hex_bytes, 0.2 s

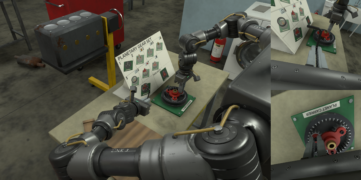R 267 753 905, 0 100 0, -67 0 -74, 8. L 61 678 736, 49 37 79, 85 0 -53, 5. Base. Camera 821, 1 64 77, 100 -1 0

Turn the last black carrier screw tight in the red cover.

7FC808802805819AAEC95800800800800800800FFF800800800
